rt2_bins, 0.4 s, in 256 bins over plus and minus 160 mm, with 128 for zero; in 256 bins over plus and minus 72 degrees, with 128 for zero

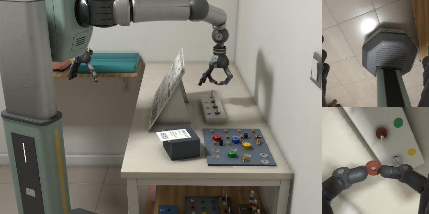R 566 -525 116, 0 -1 -100, 1 100 -1, 15, tips 0 -19 130, 23 82 143, 0 13 131, -23 82 143. L 454 171 90, 0 0 -100, 0 -100 0, 126, tips 0 76 145, 23 -74 147, 0 -74 147, -23 -74 147. Base. Camera -1171 -1075 721, 83 41 -37, 44 -90 -1

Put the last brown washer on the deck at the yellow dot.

0 156 155 107 128 128 128 255 128 128 128 128 128 128 128 128 128 128 128 128 128 128 128 128 128 128 0 128 128 128 128 128 128 128 128 128 128 128 128 128 128 128
